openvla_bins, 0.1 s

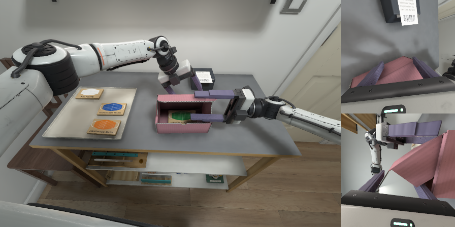R 87 -23 471, -100 -3 2, 0 66 75, 98. L 89 -72 623, 51 57 64, 86 -26 -44, 105. Base. Camera 501, 0 -65 -76

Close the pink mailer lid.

128 131 129 138 129 128 175 128 128 128 128 128 128 208 128 128 128
